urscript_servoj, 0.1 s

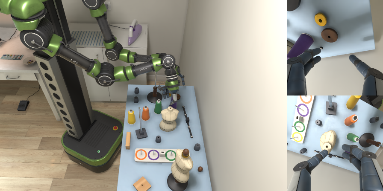R joints -30 41 69 -36 -94 -123, 657 31 1021, -6 -3 -100, -80 60 3, 35, tips 0 -27 146, 12 25 146, -12 25 147. L joints 11 7 89 -23 -56 -95, 636 316 864, 53 -24 -82, 25 96 -12, 72, tips 0 45 145, 12 -44 147, -12 -44 147. Torso joints 683. Base. Camera 911 -794 1977, -31 60 -74, 89 45 0
servoj([-0.5150, 0.7153, 1.2005, -0.6311, -1.6374, -2.1453]) # right
rq_move(184) # right
set_thumb([0.000, -0.027, 0.146]) # right
set_index([0.012, 0.025, 0.146]) # right
set_middle([-0.012, 0.025, 0.147]) # right
servoj([0.1891, 0.1178, 1.5592, -0.3950, -0.9780, -1.6510]) # left
rq_move(109) # left
set_thumb([0.000, 0.045, 0.145]) # left
set_index([0.012, -0.044, 0.147]) # left
set_middle([-0.012, -0.044, 0.147]) # left
set_torso([0.683])
set_base([0.000, 0.000, 0.0000])

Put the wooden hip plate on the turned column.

servoj([-0.5146, 0.7164, 1.1974, -0.6309, -1.6357, -2.1443]) # right
set_index([0.012, 0.026, 0.146]) # right
set_middle([-0.012, 0.025, 0.146]) # right
servoj([0.1990, 0.1007, 1.5376, -0.2096, -0.8532, -1.9137]) # left
set_thumb([0.000, 0.046, 0.146]) # left
set_base([0.000, 0.000, 0.0001])
